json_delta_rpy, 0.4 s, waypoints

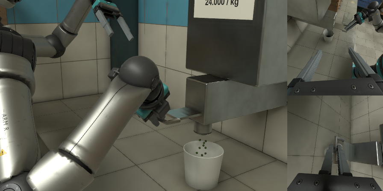R 337 -247 217, 56 55 -63, 75 -1 66, 11. L 394 60 393, 7 -75 -66, -93 -28 23, 80. Camera -53 -819 473, 50 82 -28, 85 -52 1

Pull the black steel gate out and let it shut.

{"right": {"position": {"x": -2.3, "y": 0.2, "z": 1.0}, "grip": 0.00}, "left": {"position": {"x": -2.7, "y": 0.0, "z": 1.0}, "rotation": {"roll": 0.0, "pitch": -0.1, "yaw": 0.0}}}
